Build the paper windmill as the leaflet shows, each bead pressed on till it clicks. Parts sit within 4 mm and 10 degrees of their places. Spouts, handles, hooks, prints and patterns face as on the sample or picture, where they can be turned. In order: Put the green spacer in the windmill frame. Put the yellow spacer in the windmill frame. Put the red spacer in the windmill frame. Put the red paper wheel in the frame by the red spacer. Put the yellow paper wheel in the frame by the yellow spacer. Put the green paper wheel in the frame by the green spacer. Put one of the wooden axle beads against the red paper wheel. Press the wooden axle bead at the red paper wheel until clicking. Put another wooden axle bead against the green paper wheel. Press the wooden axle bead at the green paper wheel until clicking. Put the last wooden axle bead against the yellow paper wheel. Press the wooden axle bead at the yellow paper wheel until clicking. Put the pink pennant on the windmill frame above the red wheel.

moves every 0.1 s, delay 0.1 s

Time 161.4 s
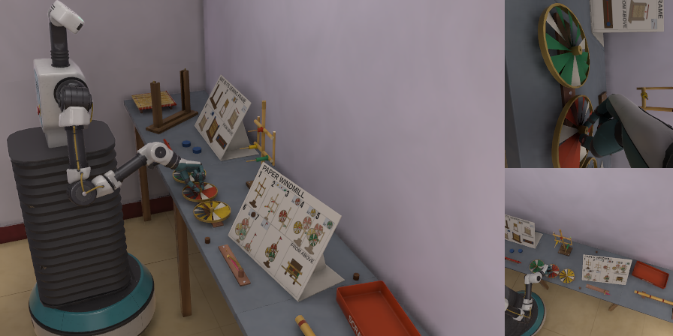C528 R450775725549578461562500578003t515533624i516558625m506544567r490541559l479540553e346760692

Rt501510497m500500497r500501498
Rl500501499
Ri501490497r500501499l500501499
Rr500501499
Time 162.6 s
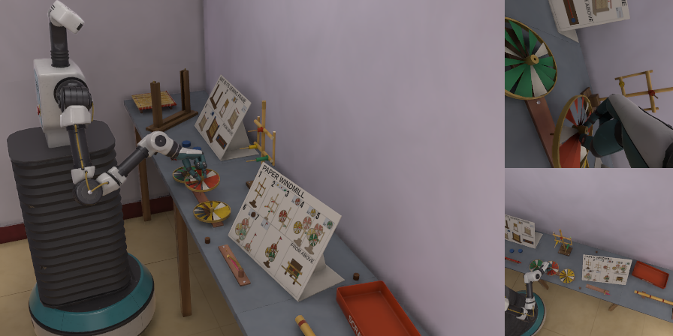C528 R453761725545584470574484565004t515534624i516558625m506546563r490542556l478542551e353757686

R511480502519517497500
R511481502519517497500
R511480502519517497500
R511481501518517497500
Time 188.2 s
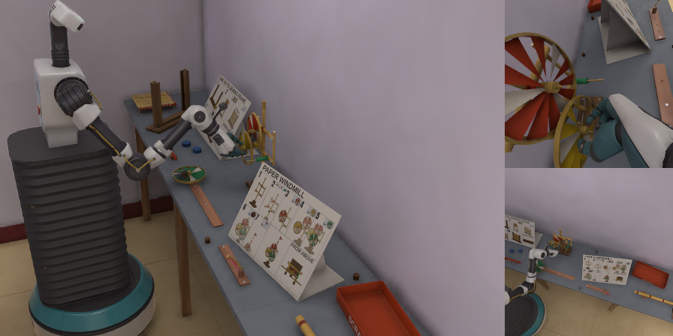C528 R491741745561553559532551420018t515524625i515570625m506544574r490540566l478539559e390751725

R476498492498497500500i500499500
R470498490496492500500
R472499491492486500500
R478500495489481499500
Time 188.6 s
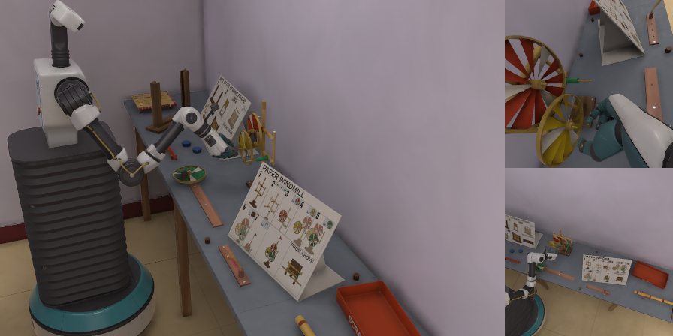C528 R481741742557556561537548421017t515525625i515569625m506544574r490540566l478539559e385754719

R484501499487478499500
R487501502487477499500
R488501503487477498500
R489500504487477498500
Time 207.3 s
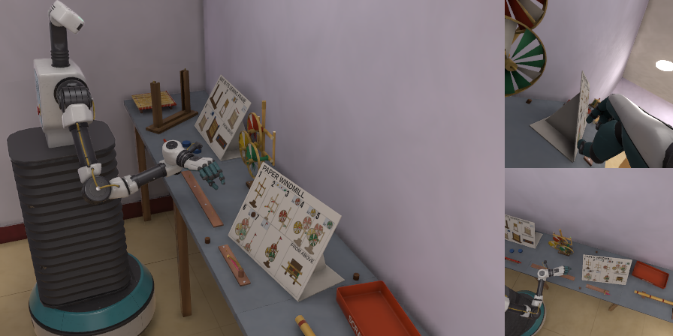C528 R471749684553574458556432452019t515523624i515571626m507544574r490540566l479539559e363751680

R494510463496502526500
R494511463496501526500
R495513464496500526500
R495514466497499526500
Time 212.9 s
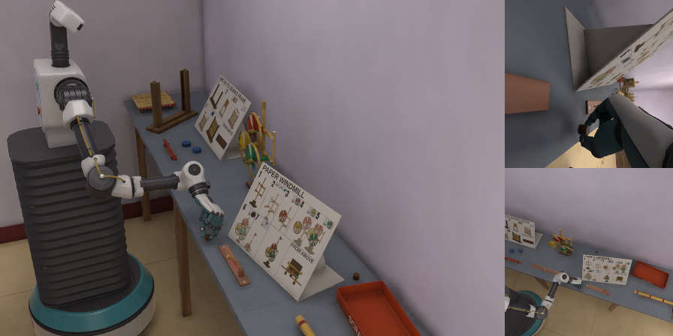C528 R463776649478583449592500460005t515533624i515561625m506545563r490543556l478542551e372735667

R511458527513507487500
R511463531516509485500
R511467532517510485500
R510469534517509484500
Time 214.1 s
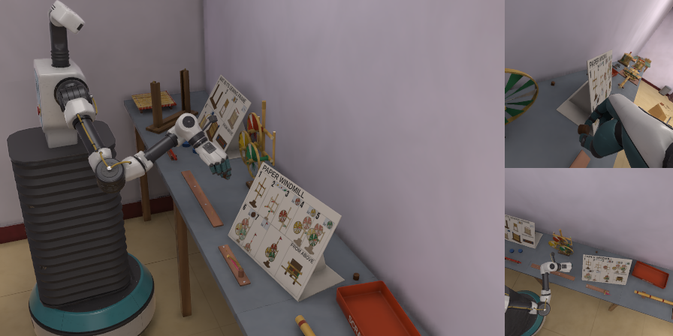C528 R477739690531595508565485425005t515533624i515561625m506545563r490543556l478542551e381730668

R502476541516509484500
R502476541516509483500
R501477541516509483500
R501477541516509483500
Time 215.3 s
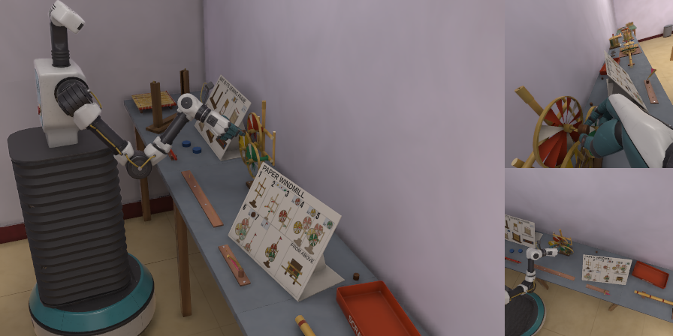C528 R491718731577557530537500407005t515533624i515561625m506545563r490543556l478542551e391750727

hold
hold
hold
hold
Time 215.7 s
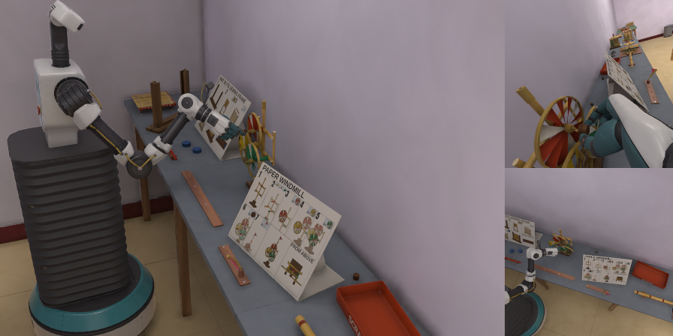C528 R491718731577557531537500407005t515533624i515561625m506545563r490543556l478542551e391750727

hold
hold
Rt500511497i502488496
hold
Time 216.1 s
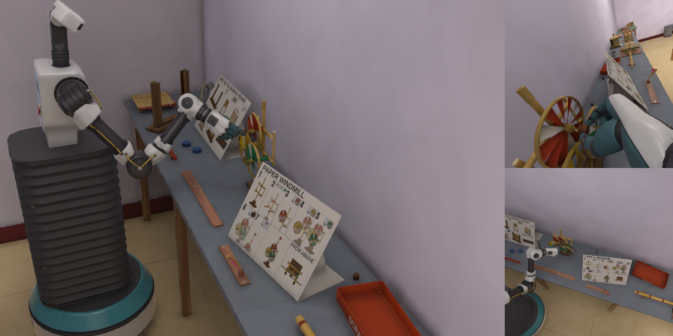C528 R491718731577557531537500407005t515533624i515561625m506545563r490543556l478542551e391750727

hold
hold
hold
R500498501
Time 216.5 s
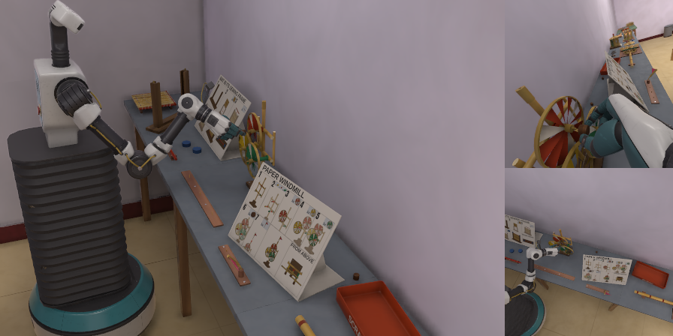C528 R491718731577557531537500407005t514533624i516561625m506545563r490543556l478542551e391750727

R502498502500500499500
R503499503
R503499503
R504498503
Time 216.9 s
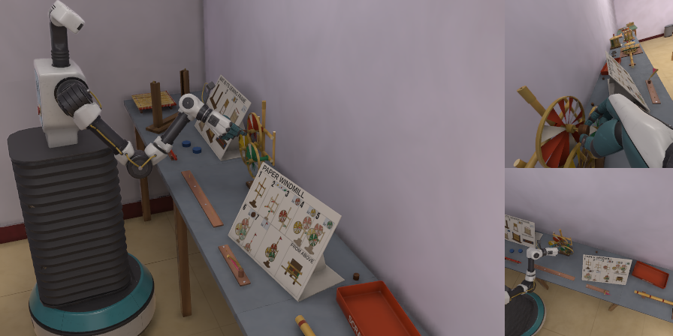C528 R492718731577556531537500407005t514533624i516561625m506545563r490543556l478542551e392750728

R504497503
R504497503
R504498503
hold
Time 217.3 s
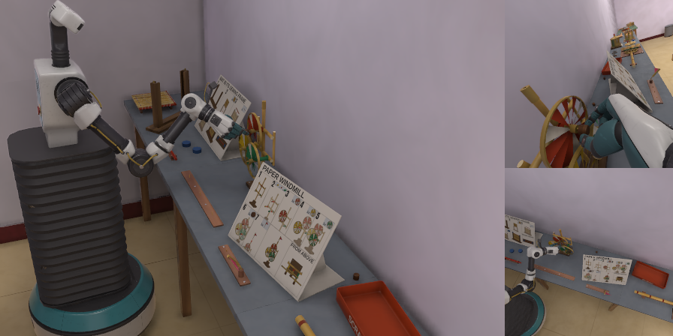C528 R494718732577556531537500407005t514533624i515561625m506545563r490543556l478542551e393749729

R500498501
hold
hold
Rt501510497i501490497
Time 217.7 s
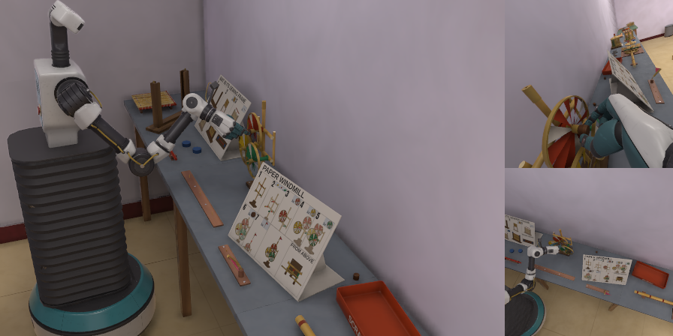C528 R495718733577556531537500407005t514533624i516561625m506545563r490543556l478542551e393748729

Rt501504499i501496499
Rt500499500i500501500
Rt500497500i500503500
Rt500496500i500504500
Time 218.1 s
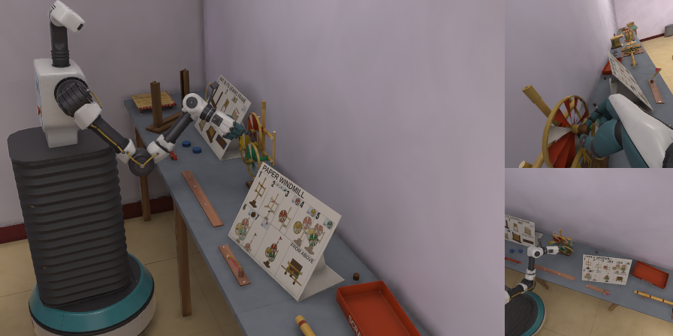C528 R495718733577556531537500407006t515532624i516562625m506545563r490543556l478542551e393748729

hold
Rt500497500m500500502r500499502l500499501
Rt500498500i499501500m500499507r500496504l501498505
Ri499501500m500498508r500499505l500499504
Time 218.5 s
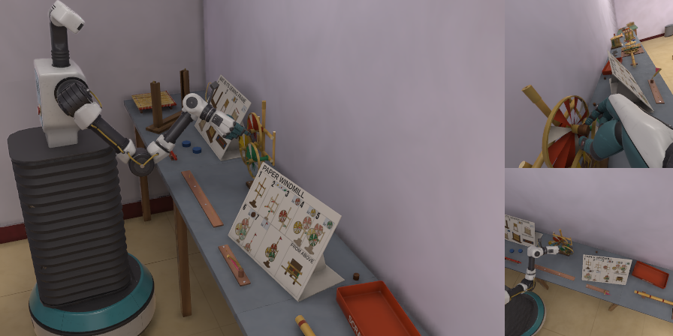C528 R495718733577556531537500407012t514528624i516566625m506545563r490543556l478541551e393748729

R496498500t501499500m500500505r500499503l501498504
R493498498t501504500i500497500m500500506r500500507l501499506
R490498497i501495500l501499505
R489498497t500504500
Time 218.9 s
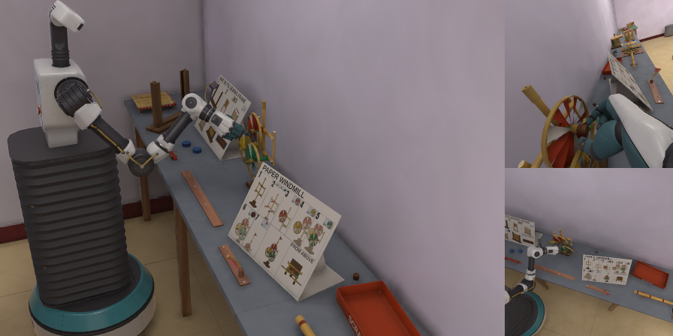C528 R494718732577556531537500407013t515528624i515567625m507544571r490541562l479539556e393749729

R492498500t500504500i501495500
R495497503i500496500
R497497505t500503500i500496500
R497496505t500504500i500496500
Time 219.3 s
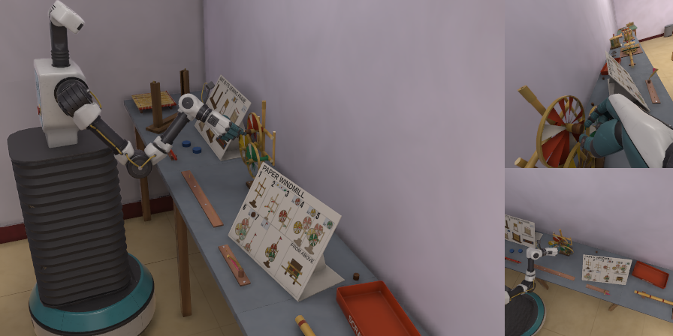C528 R491718732577556531537500407004t515533624i516560625m507543574r490540566l479539560e391750728

R497497504
Rt500503499i501495499m500500499r500500499l500500499
R500498503t501508498i502491497m500500497r500500497l500500498
R502498503t501509497i502490496l501500497
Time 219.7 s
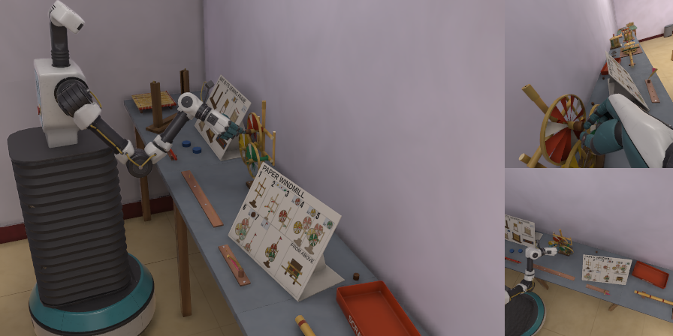C528 R490717733577556531537500407000t515537624i516557625m507543574r490540566l479539560e391750730

R504499503t500508497i501491497m500500497r500500497
R506499504t500505498i501493498m500500497r500500497l501501497
R507499505t500498501i500500501m500500497r500500497
R509500506m500500497r500500497l500500498
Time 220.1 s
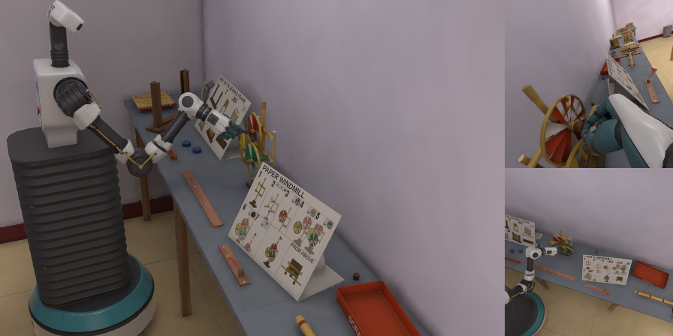C528 R491717733577556530536500407000t516541623i517552624m507544570r490540562l479539557e392750731

R510500507t499497502i499505502m500500503r500500503l500500503
R512501508i499506502m500500506r500500505l500500504
Ri499507502l500500504
Ri499508502
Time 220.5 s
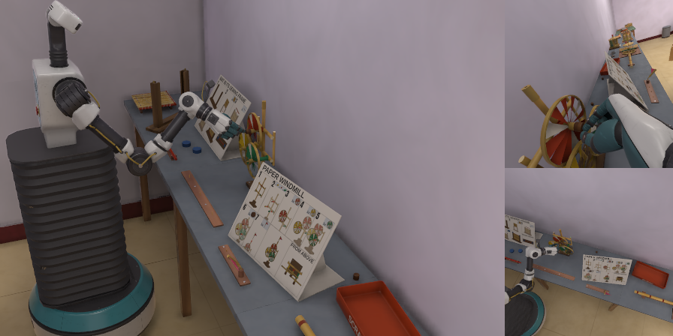C528 R491717733577557529536500407000t515537625i517551624m507543572r490540563l479539557e392749732

Ri499509502r500500501
Ri498510502
Ri498511503
Ri498511503
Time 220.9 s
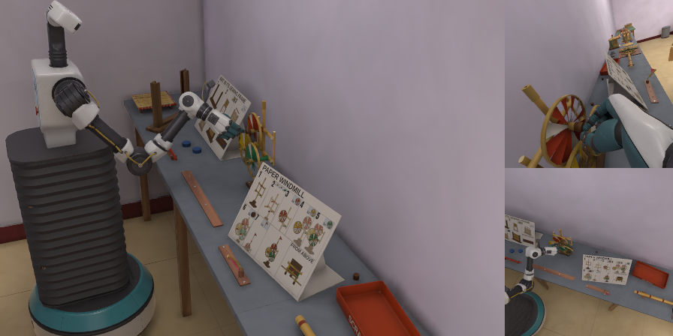C528 R491717733577557529536500407000t515537625i517552624m507544574r490540566l479539559e392749732

Ri498512504
hold
Ri498513504
Ri498513503
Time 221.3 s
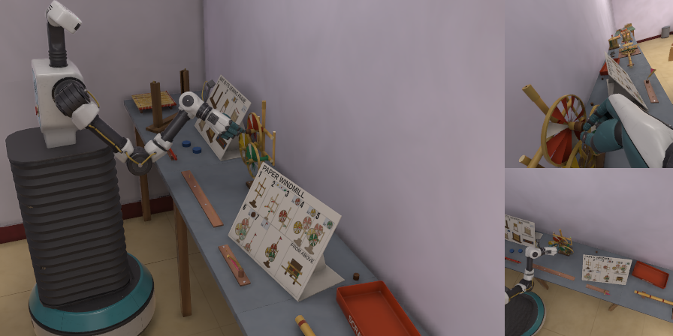C528 R491717733577557529535500407000t515537625i516553624m507544574r490540566l479539559e392749732

Ri498514503
hold
Ri498515503
hold
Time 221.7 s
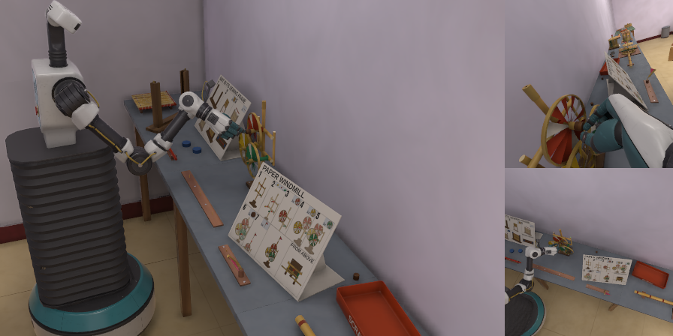C528 R491717733577557529535500406000t515537625i516554624m507544574r490540566l479539559e392749732

R508500505i498516504
R501499502t500494499i497522503
R491495497t500486499i497533501
R481490492t500486500i498534500
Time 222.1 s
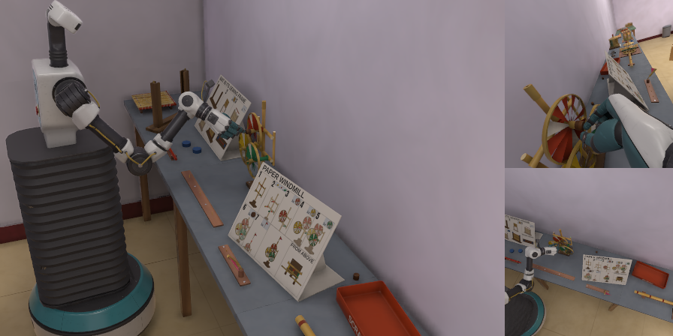C528 R491717734577556530536500407000t515536625i516557625m507544574r490540566l479539559e392749732

R476476490i500510498
R477462492i501490499
R483453495i501485500
R488455497i501489500
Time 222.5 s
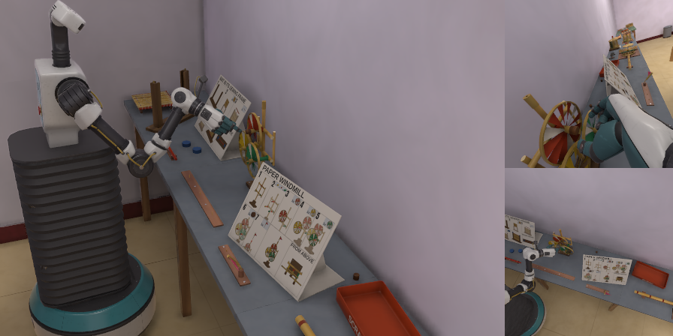C528 R484709730577556531537500407025t515523625i514582625m507544575r490540566l479539559e393749729

R492465498
R494477498
R496488499
hold
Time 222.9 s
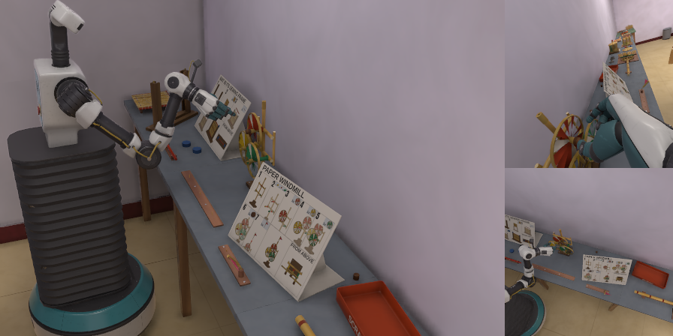C528 R480695729577556531537500407020t515522625i515571626m507544574r490540566l479539559e401741732

hold
hold
hold
B500497501
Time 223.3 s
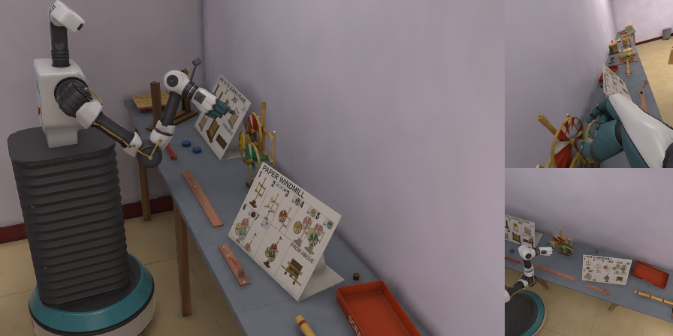C528 R480694729577556531537500407020t515522625i515571626m507544574r490540566l479539559e401741732

B500490504
B500481507
B500472510
B500464512
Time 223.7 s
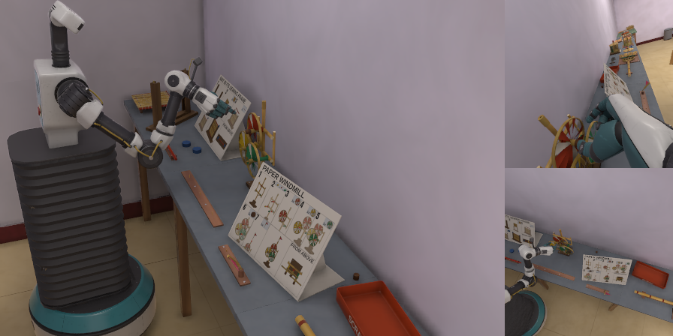C528 R481694728577556531538500407020t515522625i515571626m507544574r490540566l479539559e403741729

B501458515
B501452517
B501448518
B500447518
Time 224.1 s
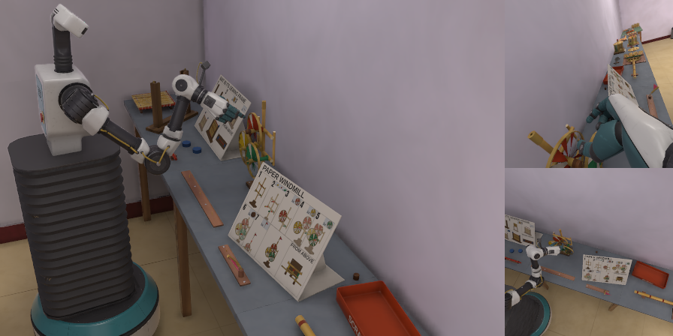C528 R491694719575556535542500409020t515522625i515571626m507544574r490540566l479539559e412741717

B501446519
B501448519
B501450518
B500455516
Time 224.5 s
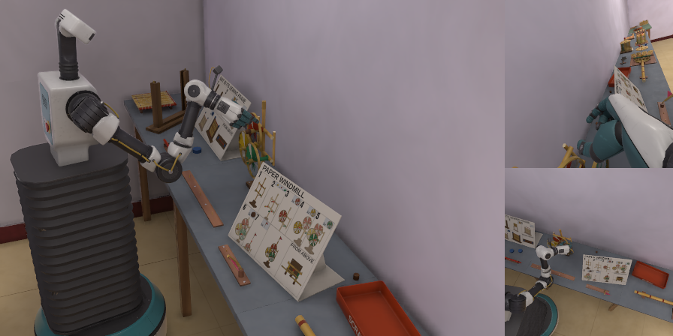C528 R503694708573556539547500412020t515522625i515571626m507544574r490540566l479539559e424741702

B500460514
B500467512
B500476509
B500484505
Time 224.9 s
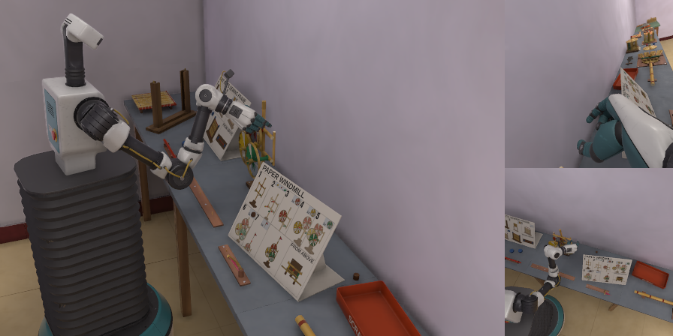C528 R513694700571556542551500414020t515522625i515571626m507544574r490540566l479539559e434741692

B500493502
hold
hold
hold
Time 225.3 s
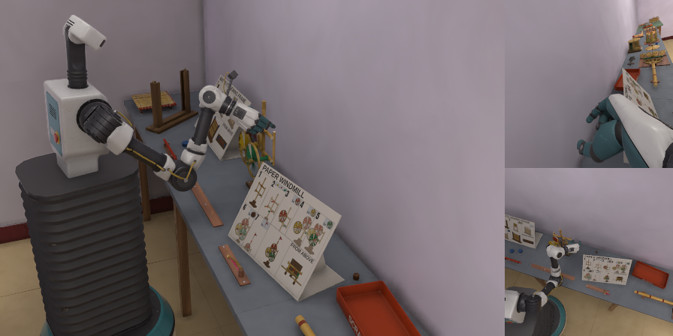C528 R515694698571556543552500414020t515522625i515571626m507544574r490540566l479539559e436741690

hold
hold
hold
hold
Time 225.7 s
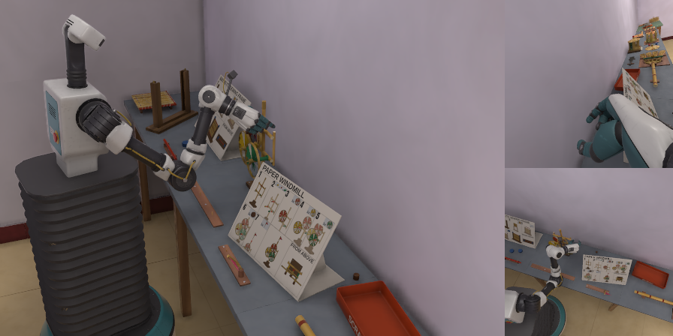C528 R515694698571556543551500414020t515522625i515571626m507544574r490540566l479539559e436741688

hold
R498499501
R499504500e501506497
R500513500e503515497
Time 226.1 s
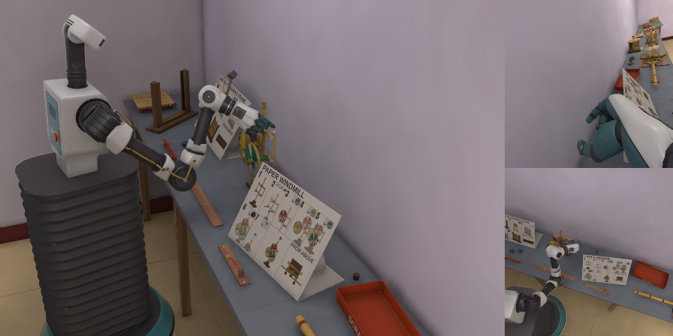C528 R515694698571556543551500414020t515522625i515571626m507544574r490540566l479539559e436741689

R500523501e504524498
R499527501e504528498
R498526501500500500500e504529497
R498522500e506526498
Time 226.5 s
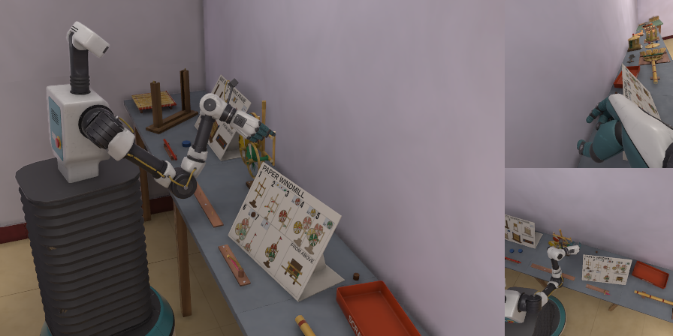C528 R515704698571556542551500414020t515522625i515571626m507544574r490540566l479539559e437750688

R498516500e509522500
R497509500e511516502
R497500500
hold
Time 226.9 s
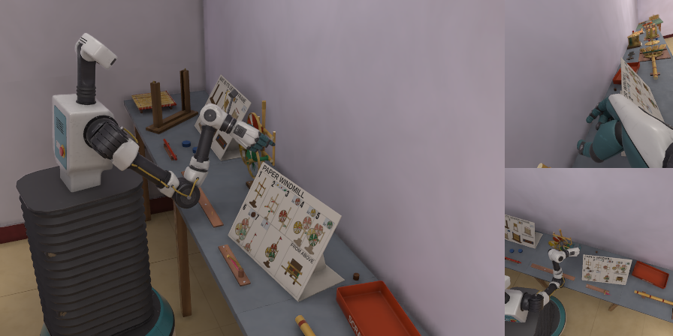C528 R515712698571556543551500414020t515522625i515571626m507544574r490540566l479539559e440759689

hold
R498499500
hold
hold
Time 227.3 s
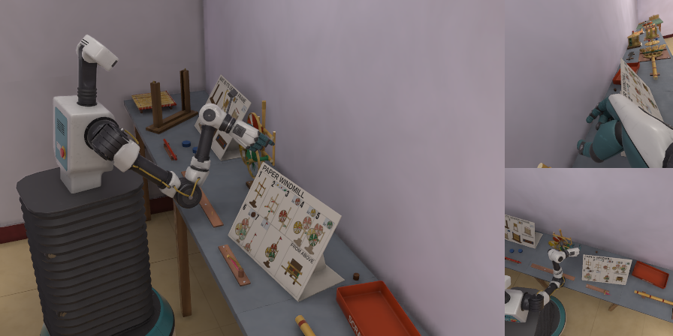C528 R514711698571556543551500414020t515522625i515571626m507544574r490540566l479539559e440759689

hold
hold
hold
hold
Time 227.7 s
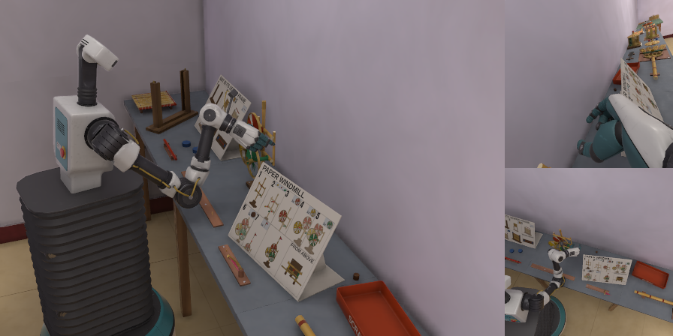C528 R515711698571556543551500414020t515522625i515571626m507544574r490540566l479539559e440759689

hold
hold
hold
hold
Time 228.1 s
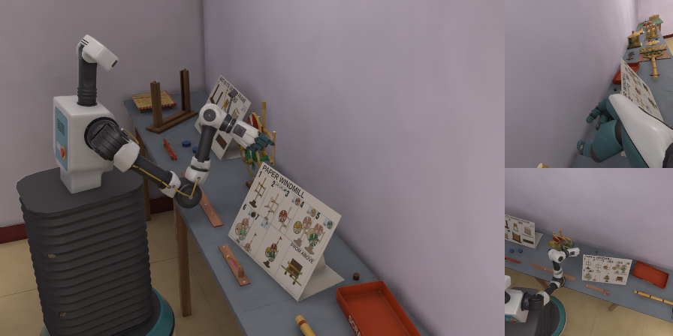C528 R515711698571556543551500414020t515522625i515571626m507544574r490540566l479539559e440759689

hold
hold
hold
hold
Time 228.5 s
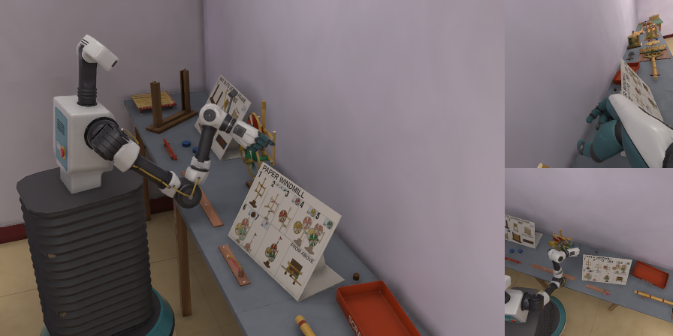C528 R515711698571556543551500414020t515522625i515571626m507544574r490540566l479539559e440759689

hold
hold
hold
R505501500
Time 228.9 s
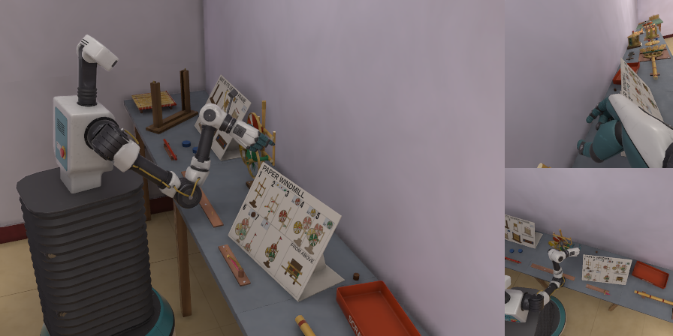C528 R515711698571556543551500414020t515522625i515571626m507544574r490540566l479539559e440759689

R515505500499499501500
R531512499495497505500
R543519497491494509500
R551527494487492512500
